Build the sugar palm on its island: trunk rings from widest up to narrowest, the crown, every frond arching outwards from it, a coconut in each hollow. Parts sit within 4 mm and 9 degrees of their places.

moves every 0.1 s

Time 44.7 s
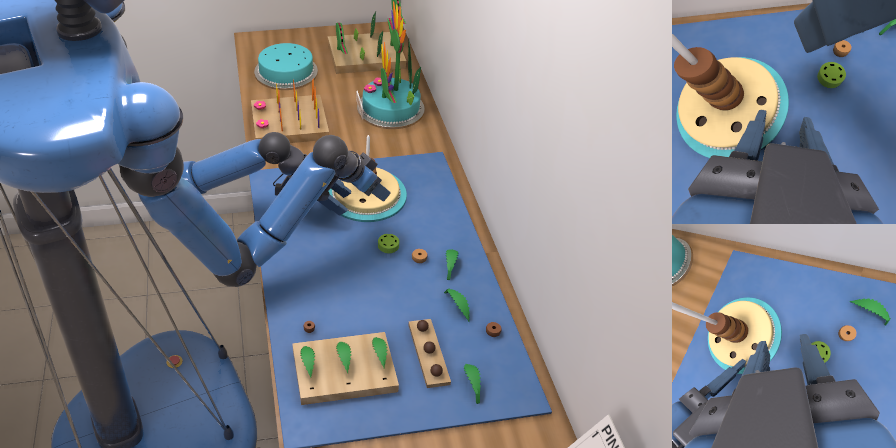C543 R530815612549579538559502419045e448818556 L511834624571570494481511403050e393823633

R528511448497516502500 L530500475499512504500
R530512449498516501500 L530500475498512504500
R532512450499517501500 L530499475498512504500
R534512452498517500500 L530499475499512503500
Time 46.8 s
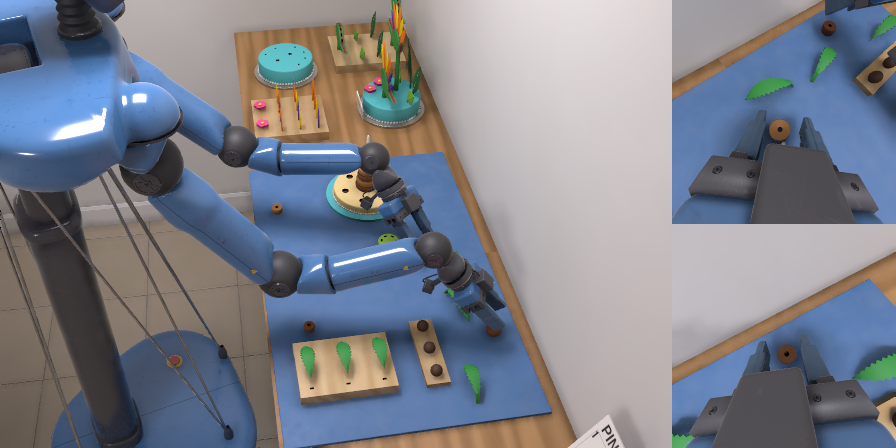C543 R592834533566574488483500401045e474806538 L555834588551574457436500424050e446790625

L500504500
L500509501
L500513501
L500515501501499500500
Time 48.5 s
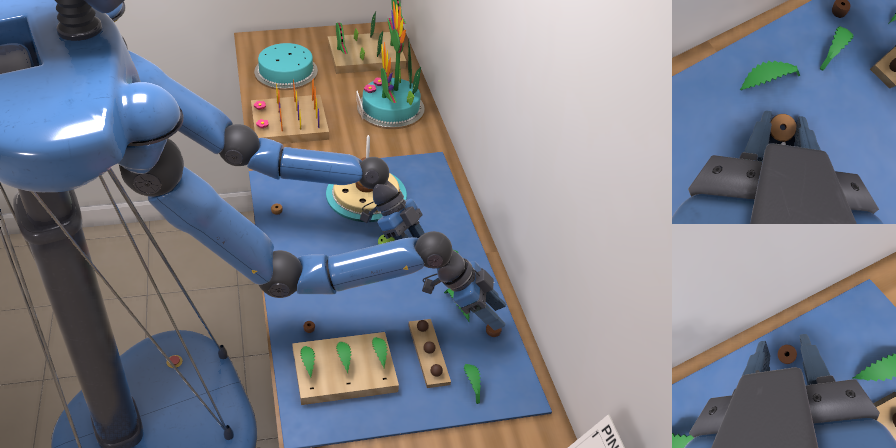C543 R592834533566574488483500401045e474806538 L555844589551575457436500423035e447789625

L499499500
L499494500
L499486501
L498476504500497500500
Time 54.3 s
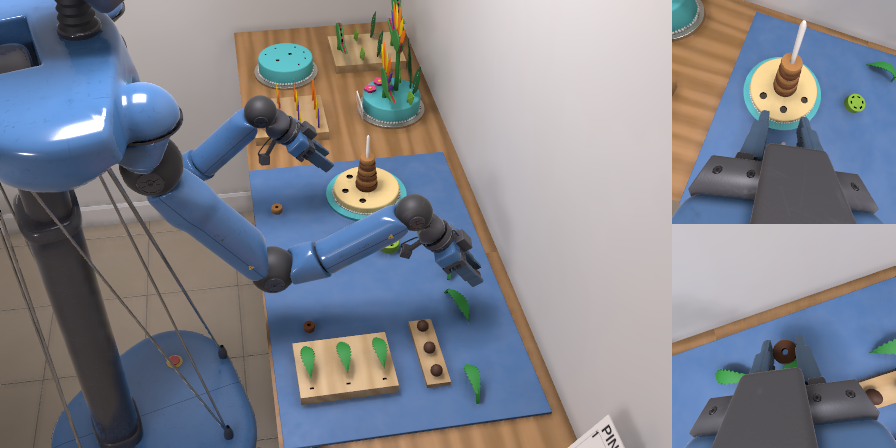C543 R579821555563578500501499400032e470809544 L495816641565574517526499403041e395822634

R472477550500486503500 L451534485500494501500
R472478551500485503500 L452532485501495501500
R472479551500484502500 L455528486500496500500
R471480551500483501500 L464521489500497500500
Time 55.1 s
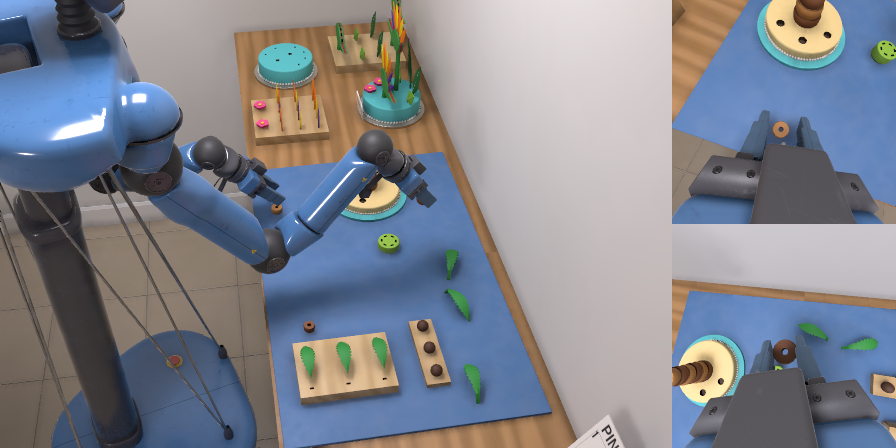C543 R555804596554580526545499410032e467808558 L467834632563574523534500406041e360823639

R471484551502485499500
R470484551502485498500
R470484552502486498500
R471486551502487497500
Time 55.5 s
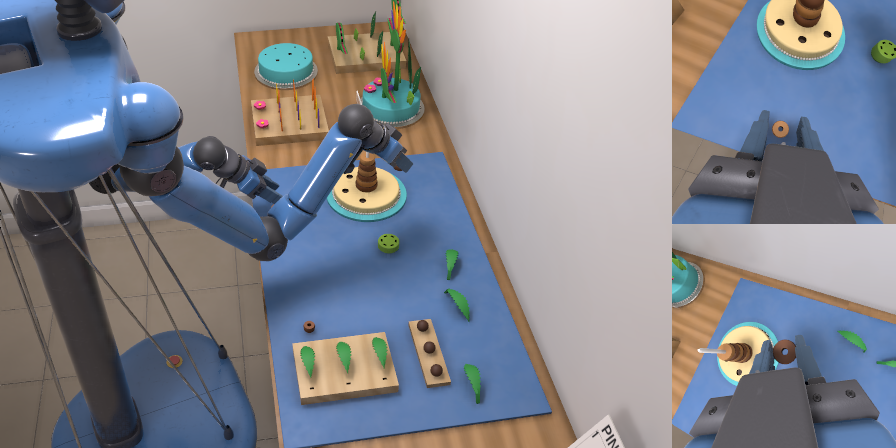C543 R542797619548578540564500423032e465807566 L467834632563574523534500406041e360823639

R471488551502489497500
R471490550502490498500
R473493546502492498500
R479498535
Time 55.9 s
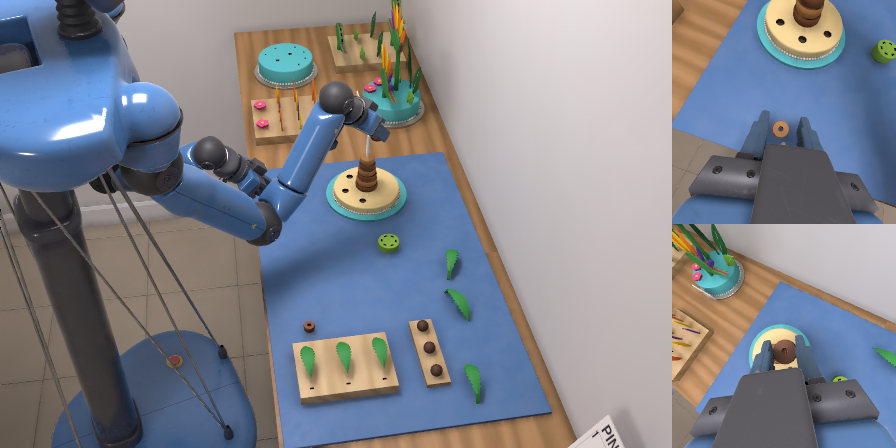C543 R528792643544575550576499435032e461805575 L467834632563574523534500406041e360823639

R486502523
R493502512
hold
R500500500
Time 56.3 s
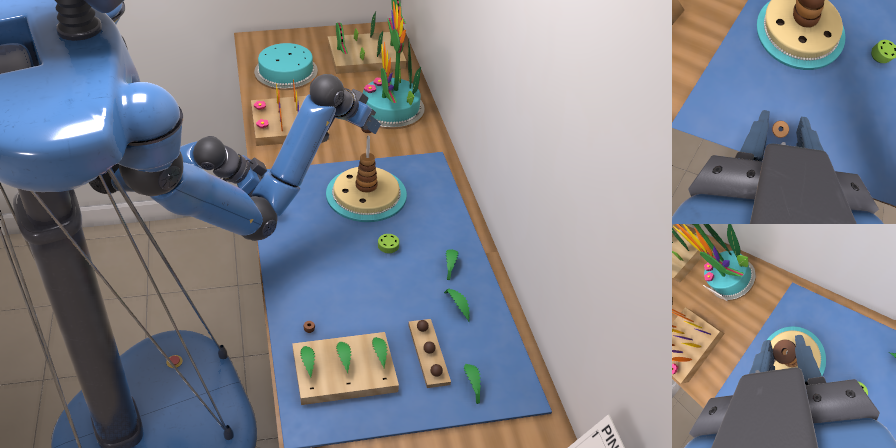C543 R524793650543574551576499436032e459804578 L467834632563574523534500406041e360823639

hold
hold
R500503500 L500504500
R500506500 L500509500
R500507500 L501512500
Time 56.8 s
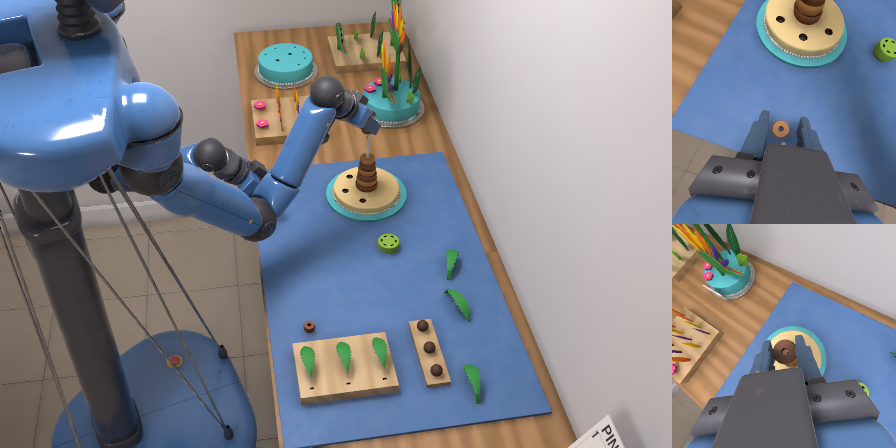C543 R524794650543575551576499435032e458805578 L467836632563574523534500406041e360823639

R500508500 L501514500
R500508500 L500515500
R500508500 L500514500500500500496
R500507500 L500511500
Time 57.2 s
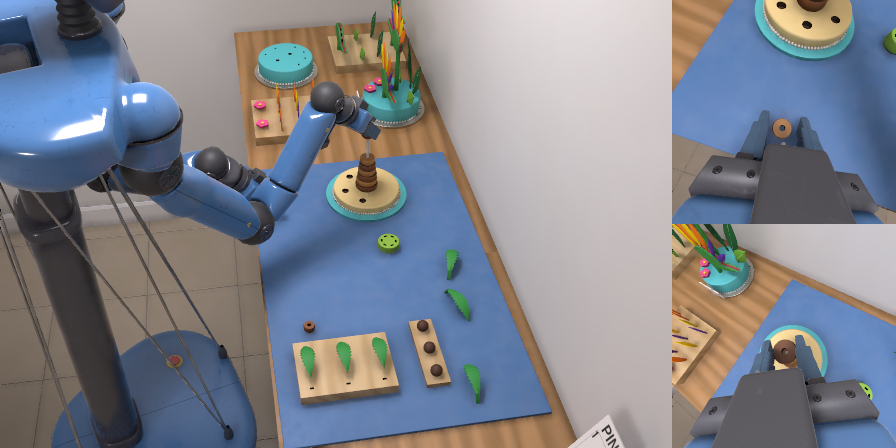C543 R524798650543575551576499435032e457806576 L468842632563574523534500406041e358822640

R500509500 L500507500
R500513500
R499515500 L500501500499500500496
R500517500
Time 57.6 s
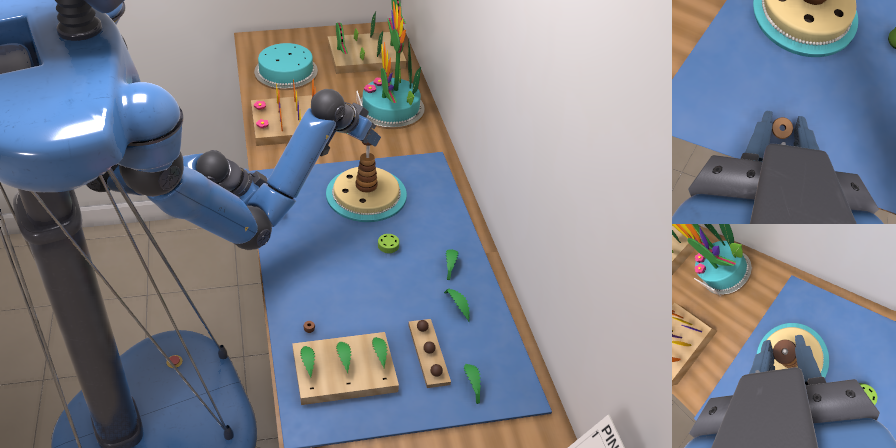C543 R524803650543575551576499435032e455808574 L468844632563575523534500406034e357822640

R500520500 L499500500500500500496
R500518500
R499514500 L500499500500500500496
R499511500499500500500
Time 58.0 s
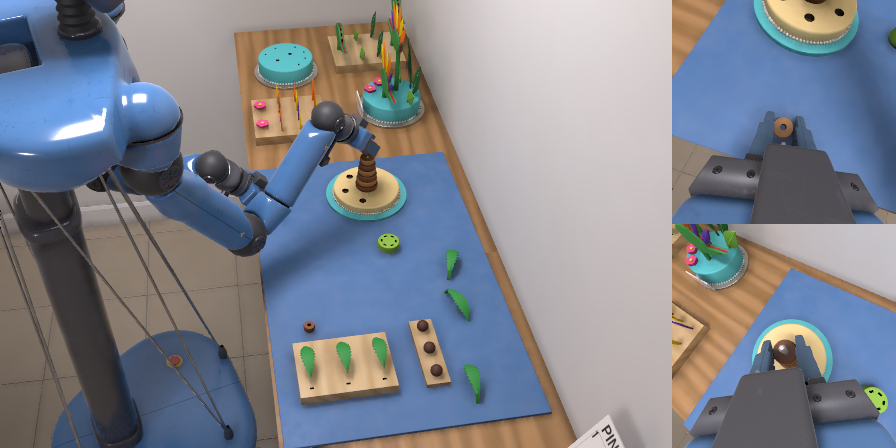C543 R524811650543575551576499435032e453811571 L468844632563575523534500406029e357822640

R500507501
R500505500
R499503500500500500510 L500500500500500500496
R500501500500500500509
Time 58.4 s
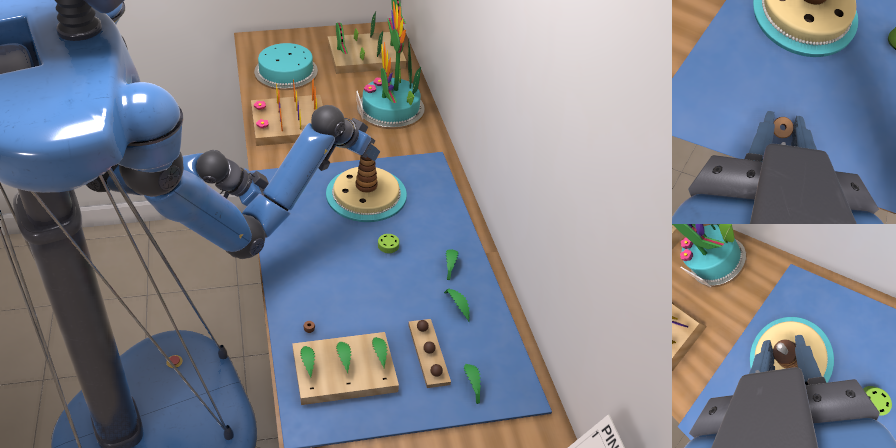C543 R524813650543575550576499435032e452811571 L468844632563575523534500406028e357822640

hold
hold
hold
hold
hold
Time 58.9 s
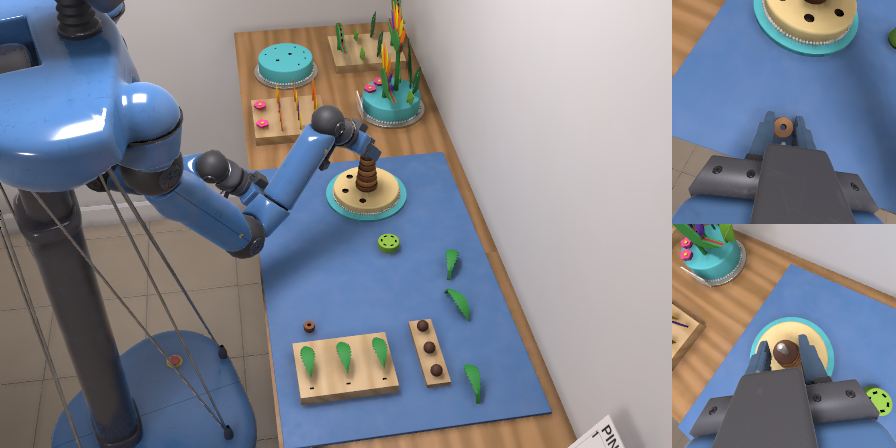C543 R524813650543575550576499436041e452811571 L468844632563575523534500406028e357822640

hold
R497494497 L500496500
R494490493 L500492500
R493493487500503501500 L502488501
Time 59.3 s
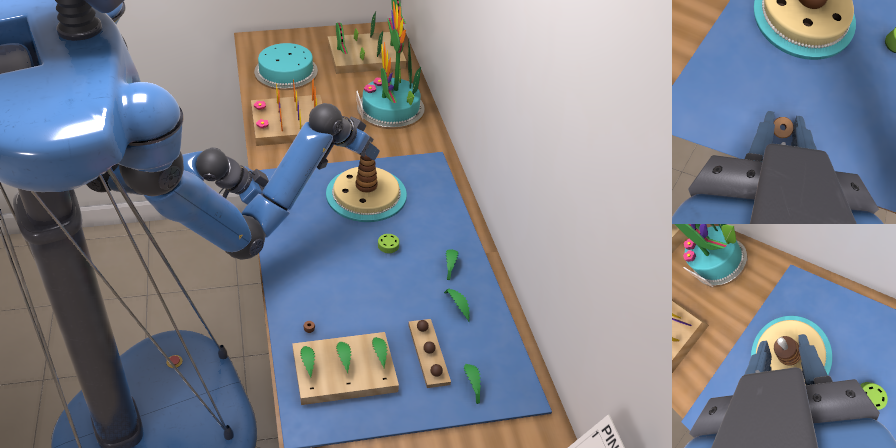C543 R523811648543575550576499435041e452811571 L468842632563575523534500406028e358822640

R493497479499507503496 L506485502500501500500
R490502464498513506500 L512478503
R487507451497520508500 L518473505500502500500
R485512443497524508500 L523470506500502500500
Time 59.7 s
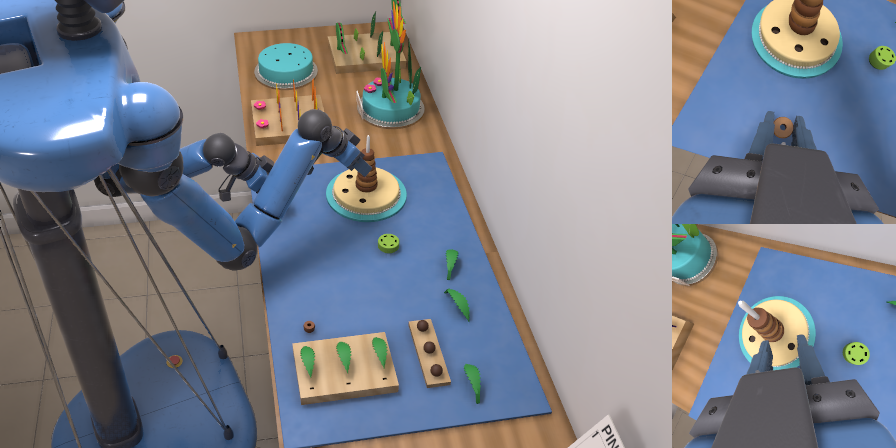C543 R518812631547580537559503419037e448815565 L474832634563575521532499405028e365824637

R484513440497526507500 L527468507501502499500
R484514439497527506500 L529468508500503499500
R484514439497527505500 L529468508500503500500
R484515438497527503500 L529469508500502500500
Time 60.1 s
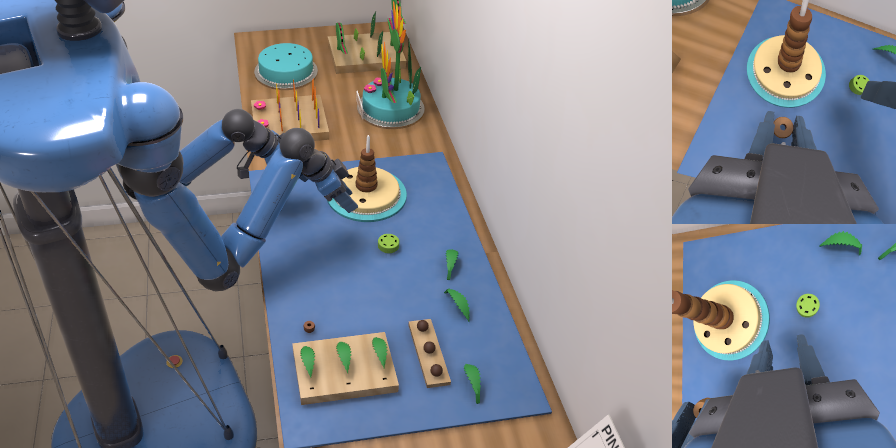C543 R511818604550585515523504403037e439820555 L487818637564574518528499404028e384824634

R484515438497528501500 L530470508500502500500
R484514438498528500500 L531470508500503499500
R483514439498528499500 L531470509500503499500
R482514439497528497500 L532471509500503500500
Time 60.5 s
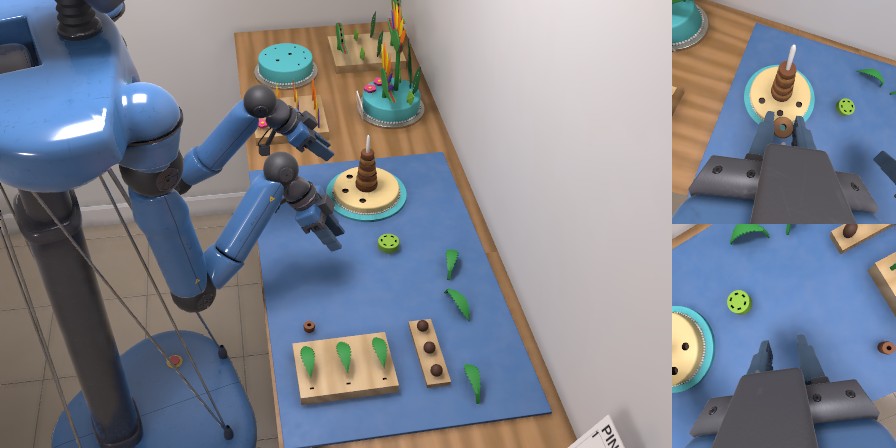C543 R504825577552585491481501402037e427824543 L500805641565574515524499403028e404820634

R482514438496528497500 L532472509500503500500
R482513438496528496500 L533474510500503500500
R482513439496528495500 L534477510500503500500
R481512441495526495500 L533482510500502500500
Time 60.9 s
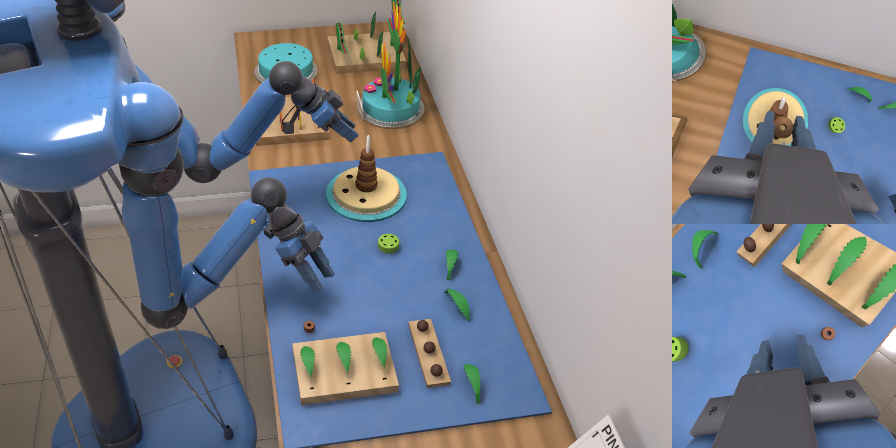C543 R497830554549581469447499415037e413824532 L513795645566574513520499402028e422811636

R482511444495524494500 L530488509500502500500
R486508456495519494500 L522494507
R490505470496514495500 L515498505
R494503484 L508500503
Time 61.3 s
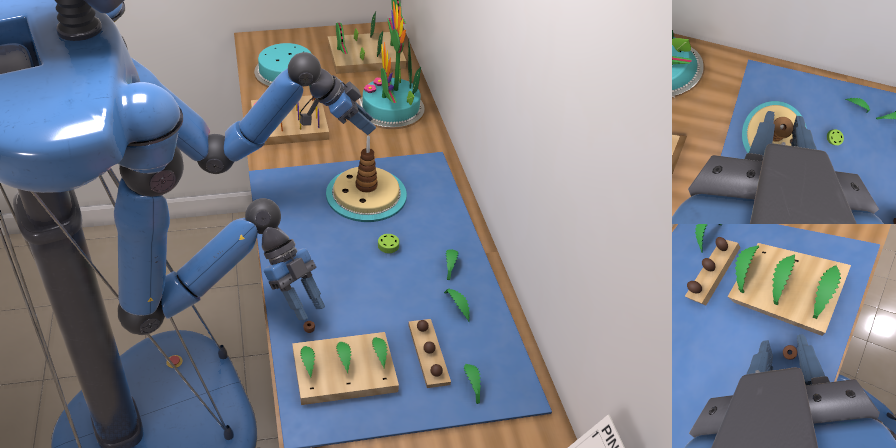C543 R490834534543575449424500435037e403822526 L524792649566575511518499402028e430806638

R498502494499502499500 L503500501500501500500
hold
hold
hold
R500504500 L500502500
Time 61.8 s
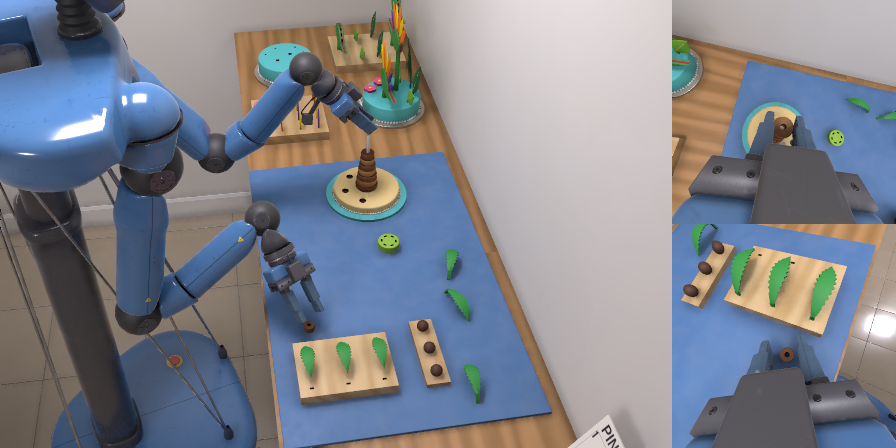C543 R490834533544574449424500435037e401822526 L525792649566575511517499402028e430806639

R499509500500501500500 L501505500
R499513500 L501507500501500500500
R500515500 L500508499
R500515500 L499508499
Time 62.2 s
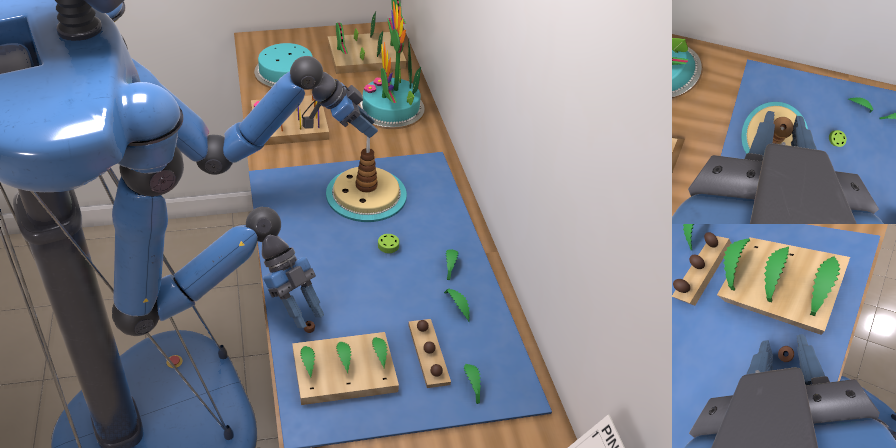C543 R490839533543574448423500436037e400821525 L525795649566575512517500401028e429807638

R500514500500500501496 L499508500
R499510500 L500508500
R500507500 L500509500
L500513500
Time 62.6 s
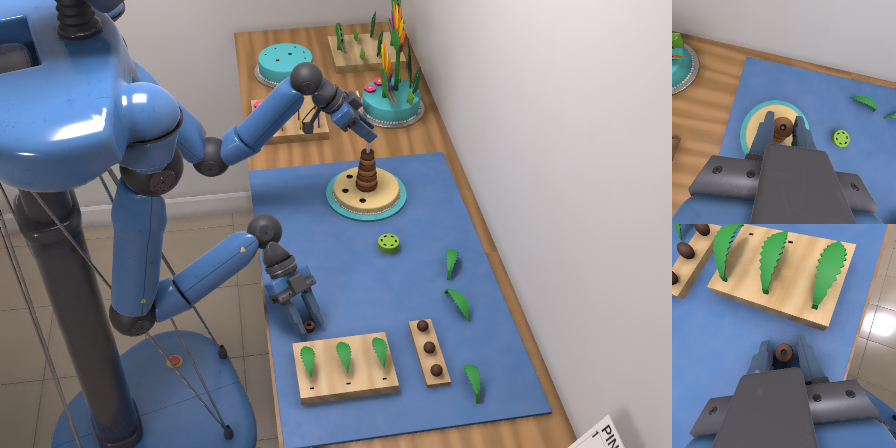C543 R490844533542574448423499436037e399821524 L525798648566575512517500402028e427808638

R500501500 L500516500
L500516500
L499514500
L499511500
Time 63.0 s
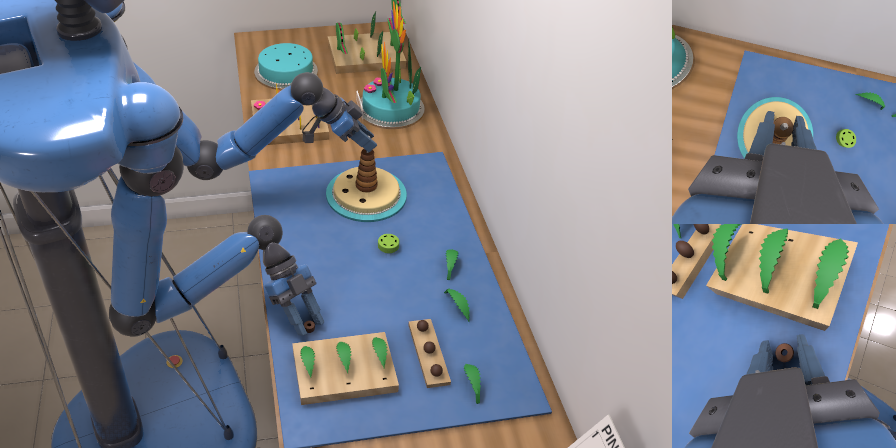C543 R490844533542574448423499436037e399821524 L525806648566575512517500401028e423811638

L500508500
R499500500500500500496 L500505500
L500503500500500500510
R500500500500500500496 L500501500500500500509
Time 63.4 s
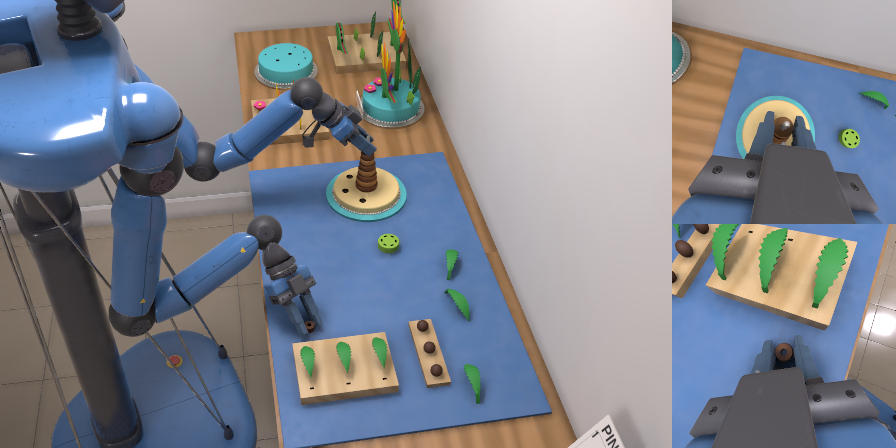C543 R490845533542574448423499436029e399821524 L525809648566575512517500401028e422812638

hold
R500499500500500500496
hold
hold
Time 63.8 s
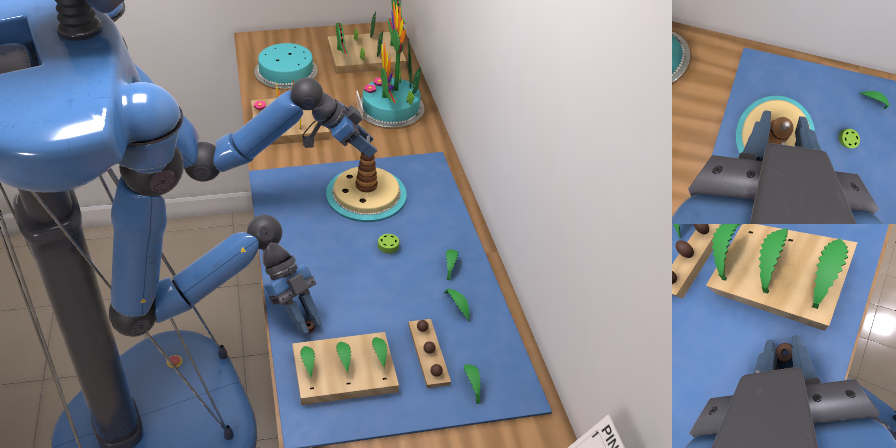C543 R490844533542574448423499436024e399821524 L525809648566575512517500401037e422812638

R500500500500500499506
hold
hold
hold
hold
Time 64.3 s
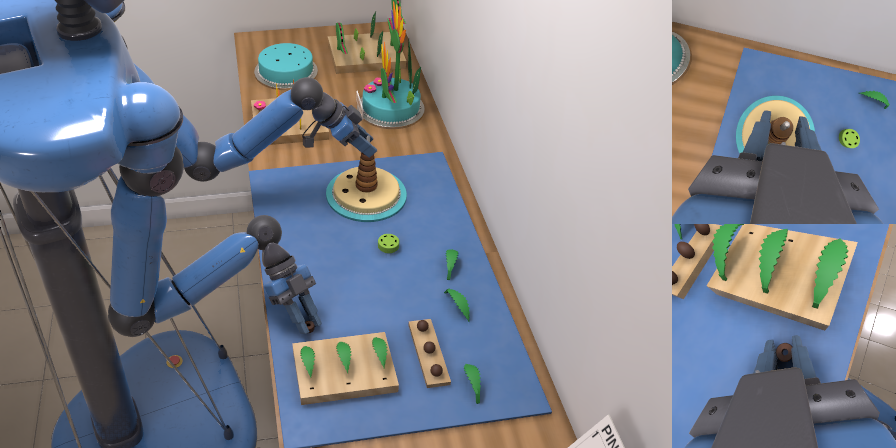C543 R490844533543574448423500436024e399821524 L525809648566575512517500401037e422812638

R500495500 L496496499
R501489502501499501500 L492492498
R505484510501495502500 L488492496499503500500
R510481520502491503500 L484496493499508501500
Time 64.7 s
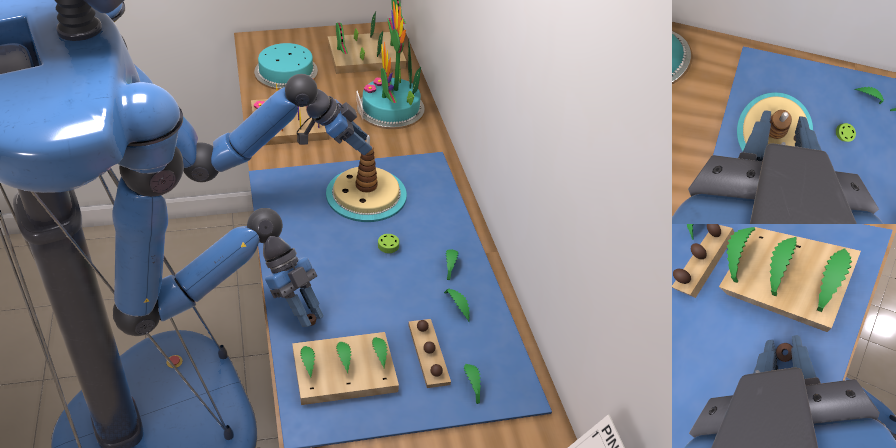C543 R492839536544576451427499432024e401821525 L521806647566575509514499401037e421812638

R516477533503485505500 L476504484498517501500
R522474543504480506500 L468512474497526499500
R524473548504477505500 L466519464495533496500
R523473551504475503500 L466523458494537492500
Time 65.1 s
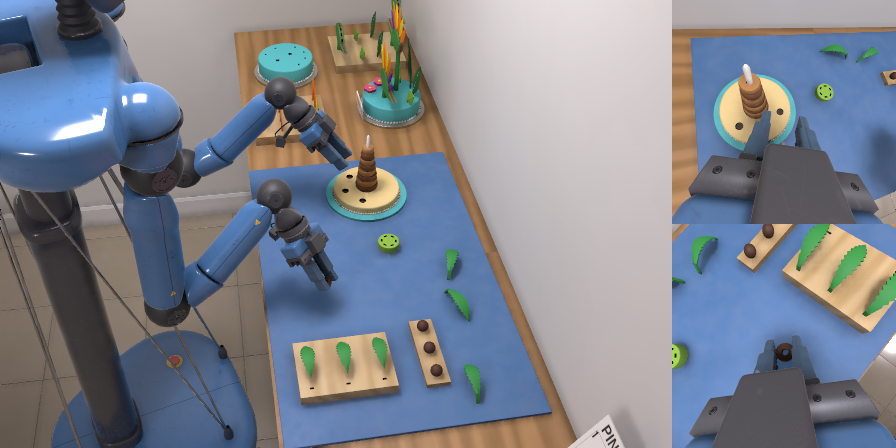C543 R501828555550581470451499413024e415824533 L508812634566572477473495404037e409818639

R522474552504474502500 L467525455493538487500
R522475552504474501500 L469525455492536483500
R521476552503475500500 L472523459491531481500
R519477553502475499500 L476520465492526480500
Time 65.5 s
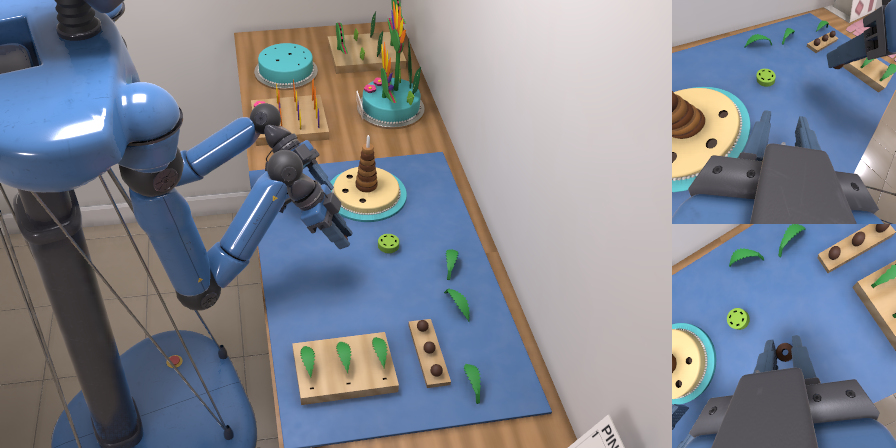C543 R510817578556583495488502401024e430823544 L495823616560551438429499430037e389823638

R518476554502475499500 L483514475494518484500
R516476555501475499500 L490508485496510490500
R514477555501475498500 L495504493498505495500
R513478555501476498500
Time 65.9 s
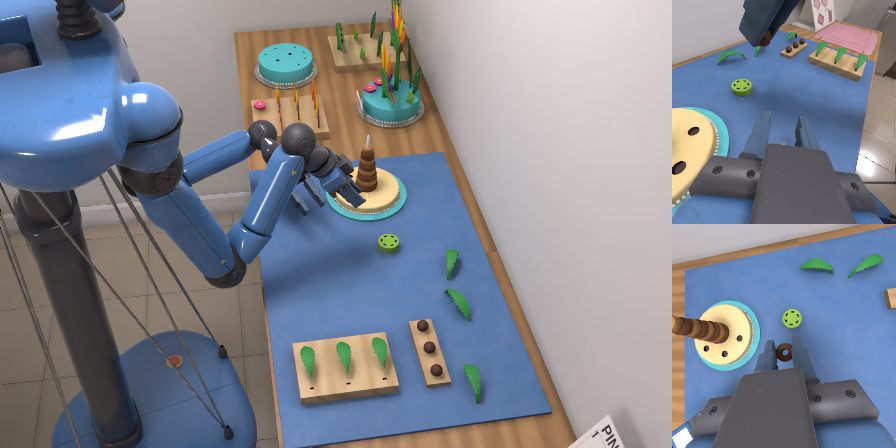C543 R517807602555582517525503403024e443819556 L491826610557540428420506440037e382824636

R511478555501476498500
R510478556501476498500
R509479556501477497500
R508480557502478496500
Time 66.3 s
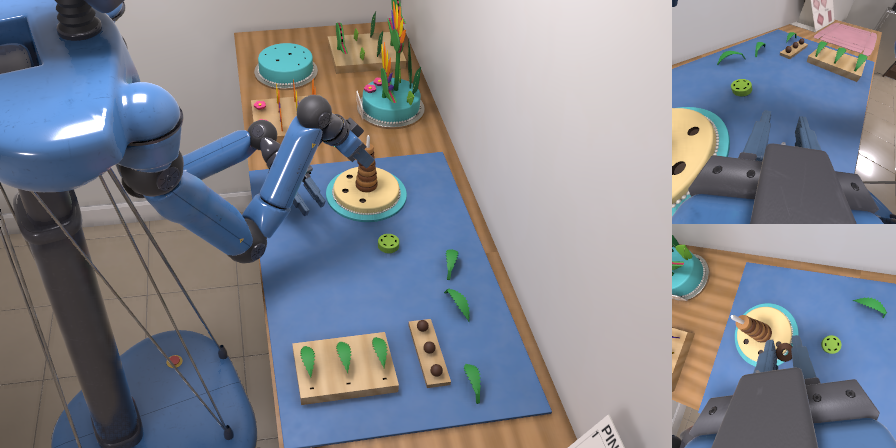C543 R521798627549580536558502418024e453812568 L491826610557540428420506440037e382824636

R507483555502480495500
R507486552502482495500
R506492541502487496500
R504497527502492497500
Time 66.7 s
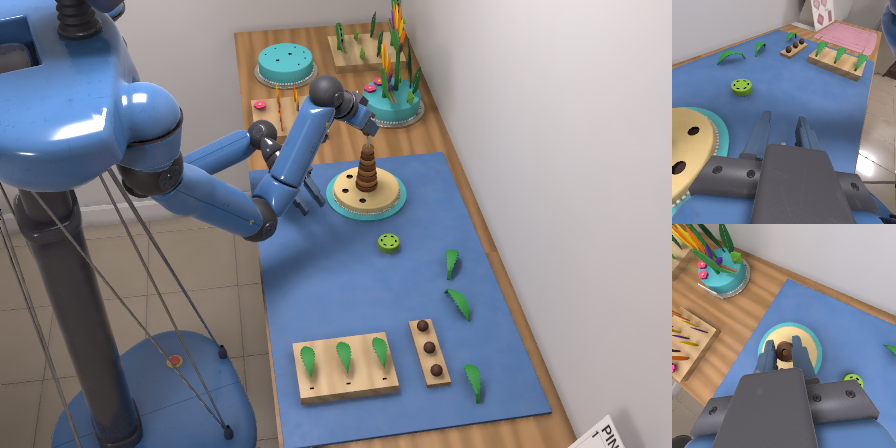C543 R524793648543576549575499434024e459805577 L491826610557540428420506440037e382824636

R502500513
R501500504
R501500501500500500500
hold
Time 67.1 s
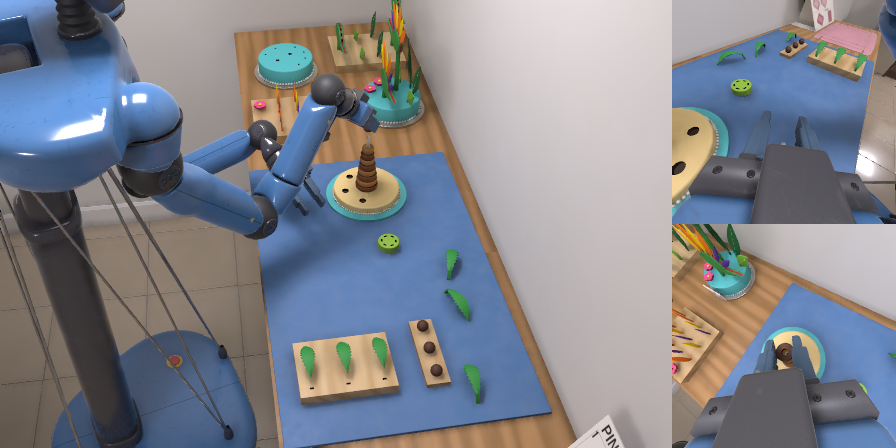C543 R524793650543575550577499436024e459804578 L491826610557540428420506440037e382824636

hold
hold
R499502499
R499505499
R500507499
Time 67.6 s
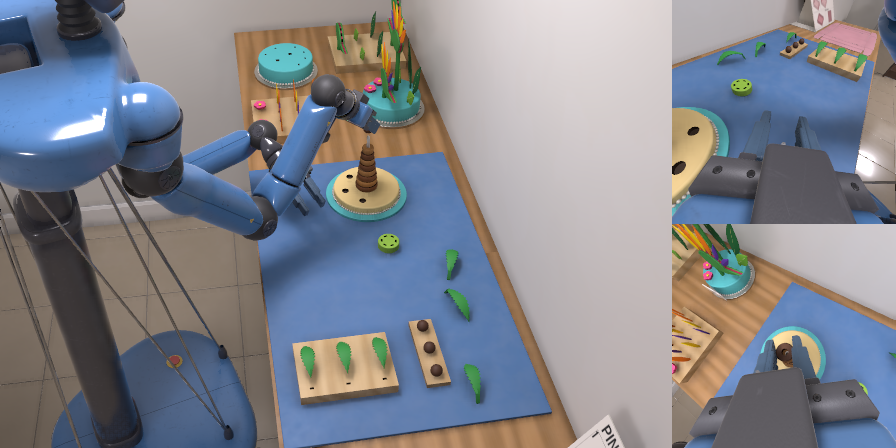C543 R524793650543575550577499436024e459804578 L491826610557540428420506440037e382824636

R500508499
R500508500
R500508500
R500508500
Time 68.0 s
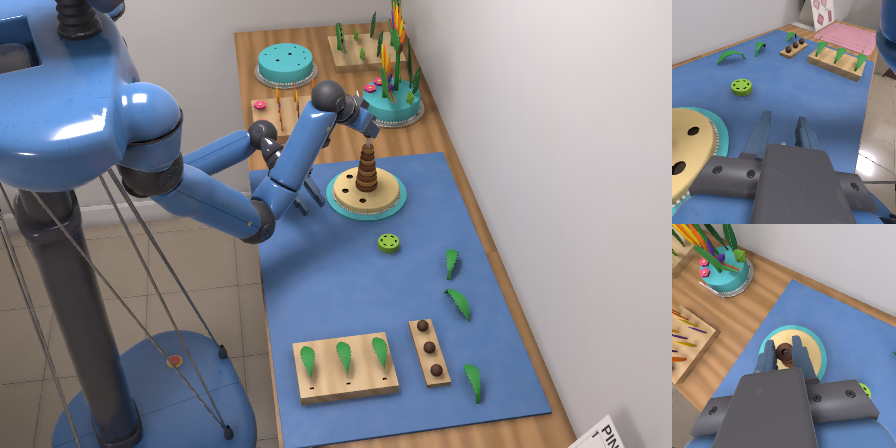C543 R524797650543575550577499436024e458806577 L491826610557540428420506440037e382824636

R500509500
R500511500
R499513499
R499511499
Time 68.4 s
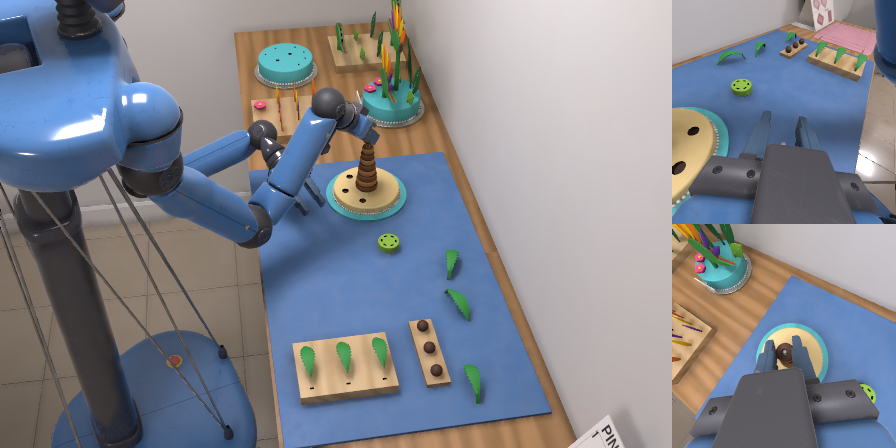C543 R524802650543575550577499436024e456808575 L491826610557540428420506440037e382824636

R500508500
R500505500
R500503500500500500510
R500501500500500500509
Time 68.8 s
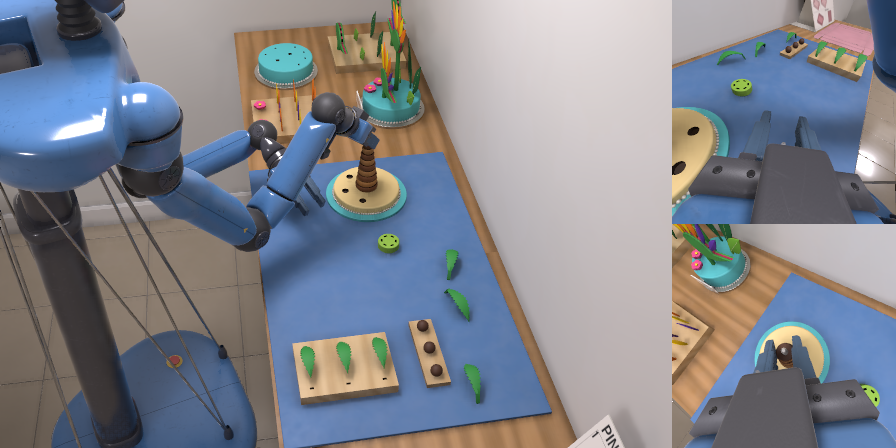C543 R524805650543575550577499436024e455809574 L491826610557540428420506440037e382824636

hold
hold
hold
hold
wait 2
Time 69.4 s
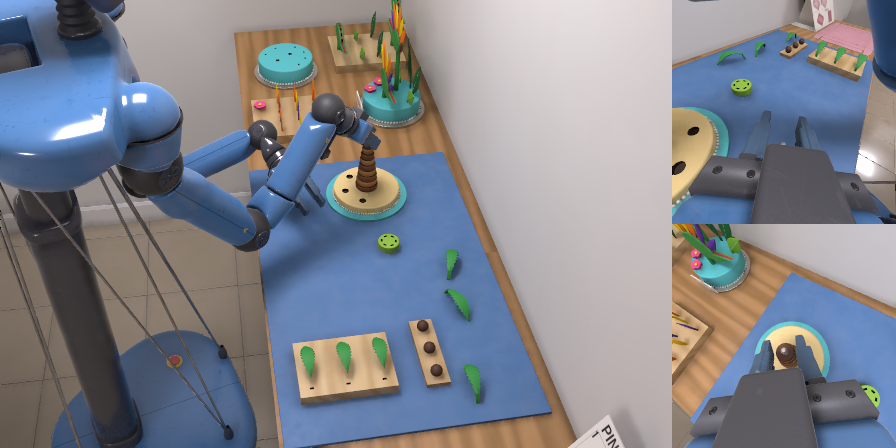C543 R524805650543575550577499436033e455809574 L491826610557540428420506440037e382824636

R497495497 L500500499500500500527
R494489493
R494484486499499500500 L502500499
R497482478497498501510 L506501498500500501500
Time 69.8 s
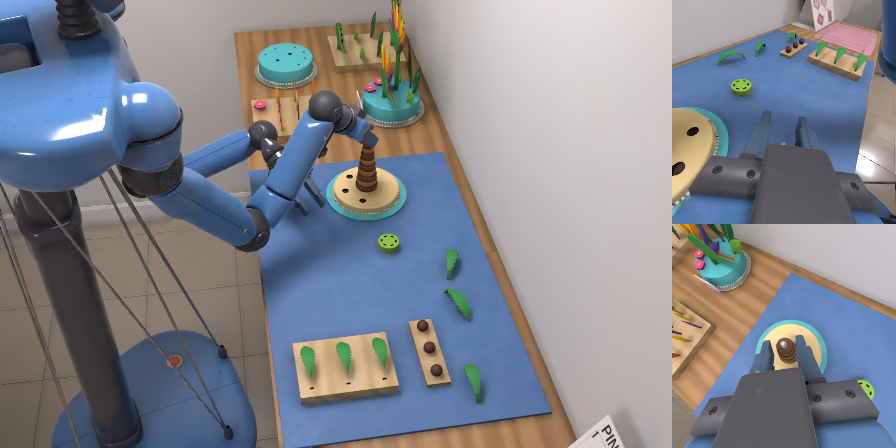C543 R523801647543575550577499436033e455809573 L491826610557540428420506440040e383824636

R509491468495496502500 L513502496501500502500
R521504459492494503500 L520503494503499503500
R531516456489492504500 L527504492505499505500
R535523457488491505500 L532505491507499507500
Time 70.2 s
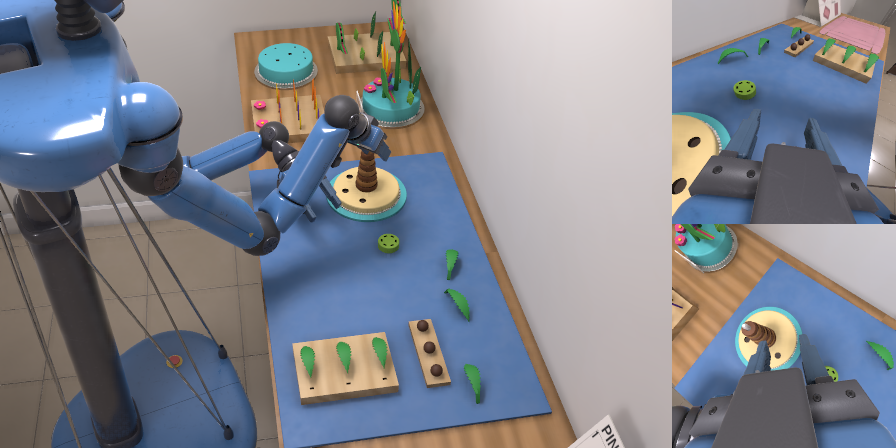C543 R530802630535582544582495444043e462807569 L500827607555545430420505440064e391823637

R537526459488489505500 L534506491509498509500
R537528461487488506500 L535506490509498509500
R536528462487488506500 L535506490509498509500
R536528462488489506500 L535507491510498510500
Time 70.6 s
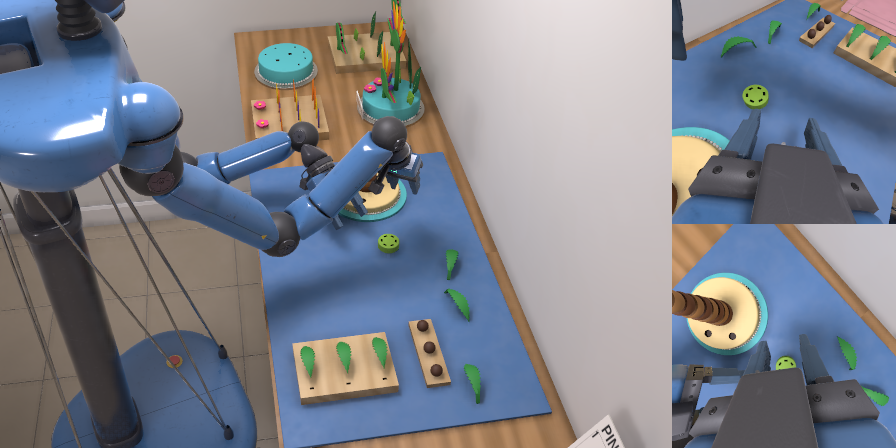C543 R547814613521592533592494460043e474802563 L515830603550561438421502438064e410818636

R537528461489489506500 L535506491510498509500
R537528461490489506500 L534505491509498508500
R536526461492490506500 L531504492507498506500
R533522463494492504500 L526503493505498505500
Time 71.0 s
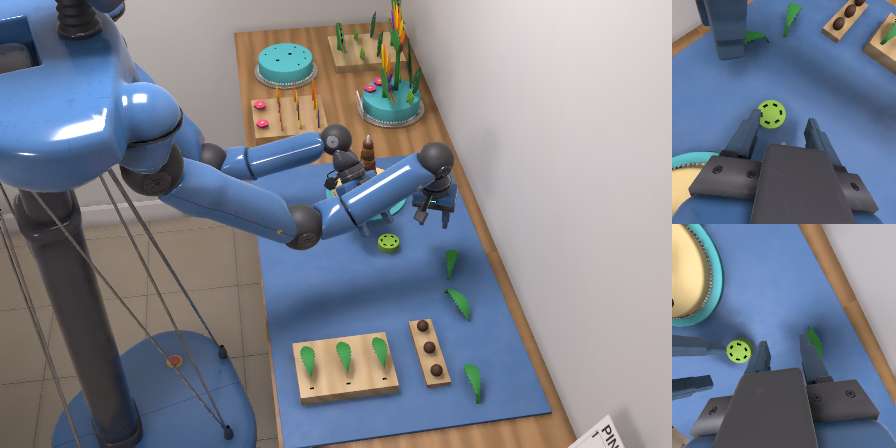C543 R563826596506597521597499477043e486791559 L530833599543574448423500437064e427808633

R525516471496495502500 L518502495
R517510481 L511501496
R509504490 L506500498
R504500497
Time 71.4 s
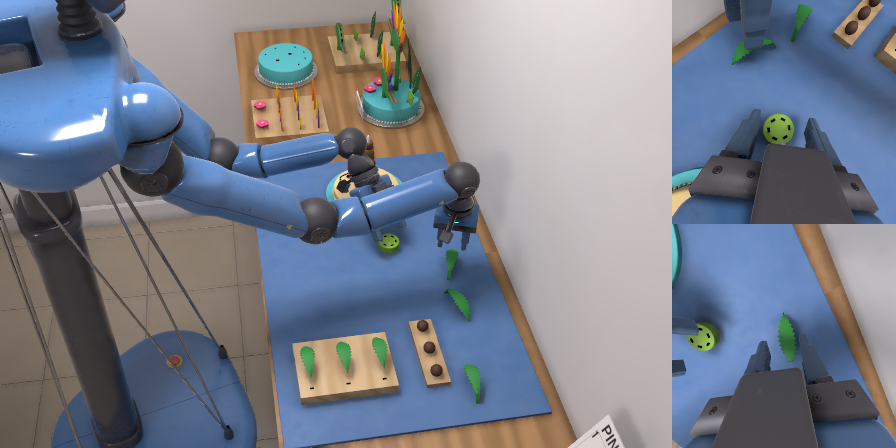C543 R571832586503598518598500481043e493784556 L536834597541576450423500436064e433803631

L500499500501500500500
R500500500 L500500500
L500500500500500500500
hold
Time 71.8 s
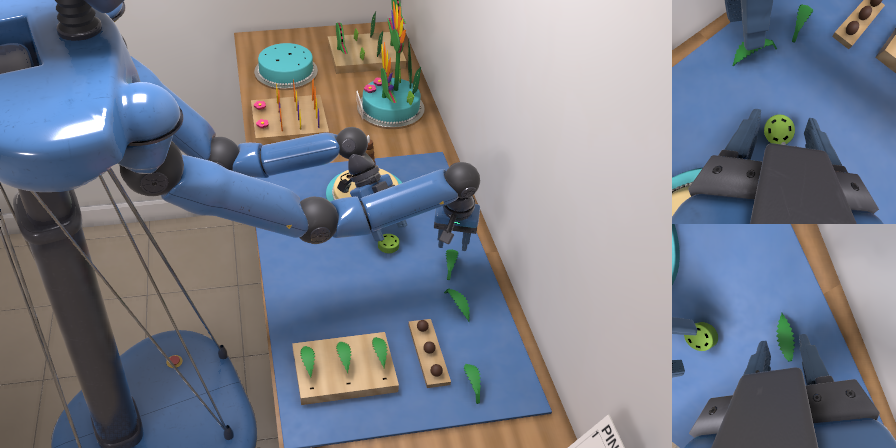C543 R571832586504598518598500481043e493784556 L537834597541577451423500436064e434803631

hold
L500504500
L501509500
L501513500
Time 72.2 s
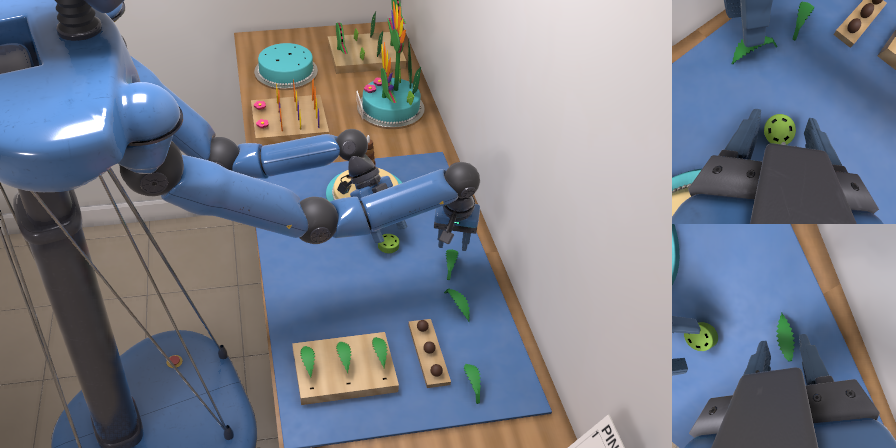C543 R571832586504598518598500481043e493784556 L537836597541577451423500436064e434803631

L501515500
L500515500
L500514500500500500496
L500511500
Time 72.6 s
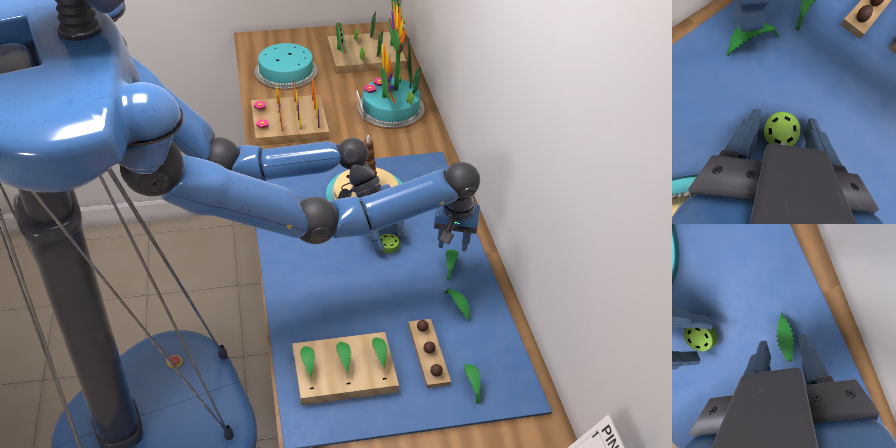C543 R572832586504598518598500481043e493785556 L537842597541577451423500436064e433803631

L500507500
L500503500
L500501500500500500496
hold
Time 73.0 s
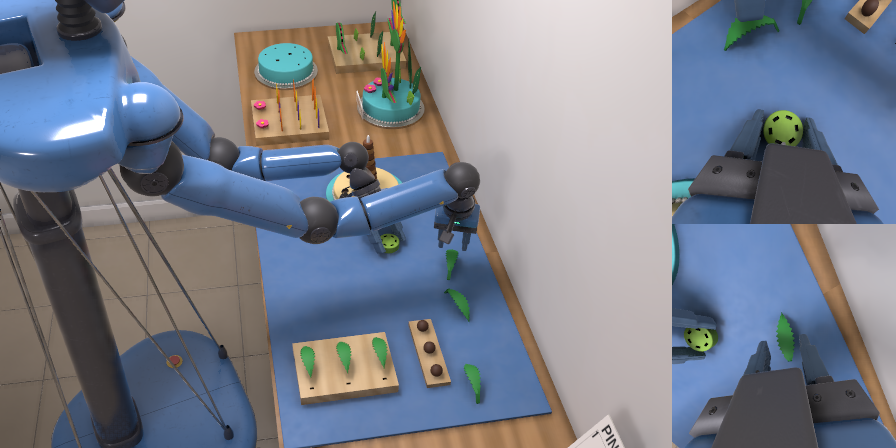C543 R571832586504598518598500481043e493785556 L537845597541577451423500436056e433803631

L500499501500500499496
hold
L499500500500500500496
hold
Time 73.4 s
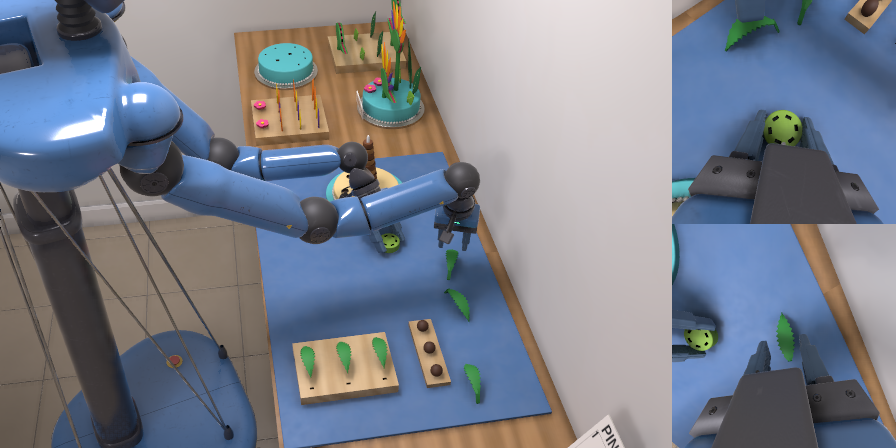C543 R571832586504598518598500481043e493784556 L537844598542576451423500436050e433804631

L500500500500500500496
L500499500
L500494500
L500486500
L499474503500497501500
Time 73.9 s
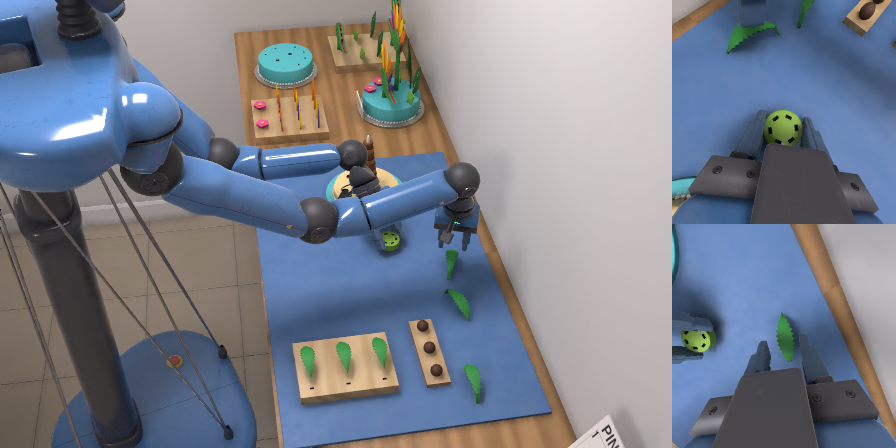C543 R572832586504598518598500481043e493785556 L537842598542576451423500436050e433803631

L498464508501492502500
L497456517502487503500
L495452524502483503500
L494451530502479502500
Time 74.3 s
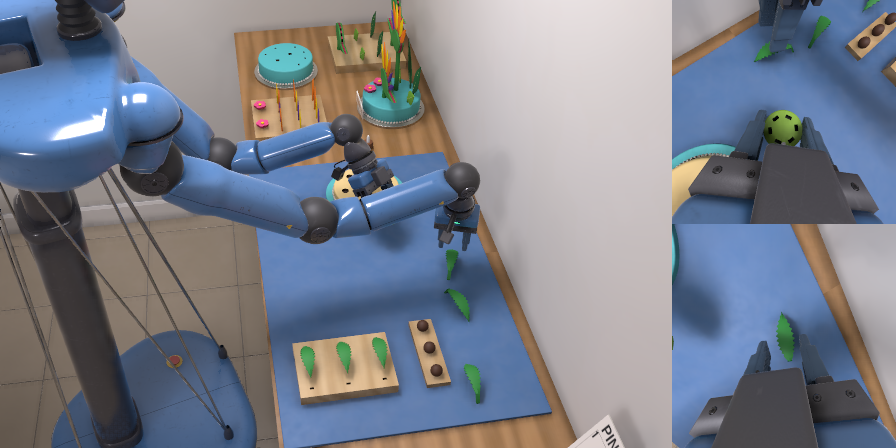C543 R572832586504598518598500481043e493784556 L536824604547579461437499423050e433804632

L493453535502477502500
L492455538501476501500
L491457540501476500500
L491460544500476498500
